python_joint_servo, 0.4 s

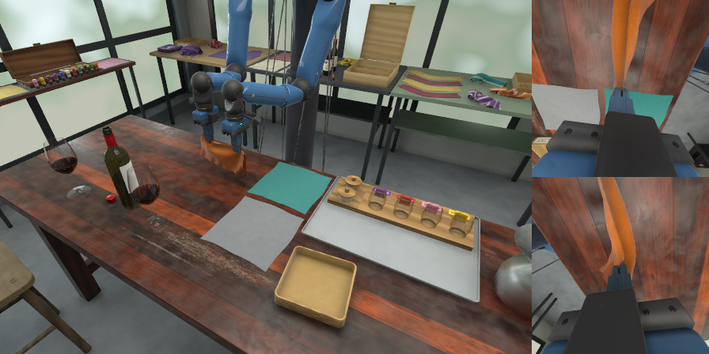R joints -19 14 94 0 -108 -71, 493 -70 150, 0 0 -100, 100 1 0, 2. L joints -18 13 95 0 -108 -71, 493 79 151, 0 0 -100, -100 -1 0, 2. Torso joints 791. Base. Camera 1207 756 724, -64 -49 -59, -60 80 -1
right.servo_j([-0.337, 0.242, 1.640, 0.003, -1.878, -1.242])
right.gripper.move(0.002)
left.servo_j([-0.317, 0.236, 1.650, 0.003, -1.883, -1.247])
left.gripper.move(0.002)
torso.move(0.791)
base.move(0.000, 0.000, 0.000)

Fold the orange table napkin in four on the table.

right.servo_j([-0.337, 0.259, 1.636, -0.005, -1.894, -1.236])
right.gripper.move(0.005)
left.servo_j([-0.313, 0.253, 1.645, 0.002, -1.895, -1.259])
left.gripper.move(0.005)
